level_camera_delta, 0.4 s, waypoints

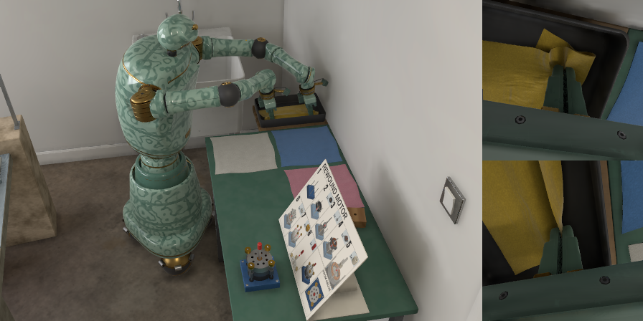R 107 1309 1902, 16 98 8, 13 5 -99, 2. L 283 1310 1931, 17 98 7, 12 5 -99, 2. Base. Camera 1335, -2 63 77, 100 2 0

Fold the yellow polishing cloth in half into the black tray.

R500494503502500500499 L500492503502500501499 B500500500
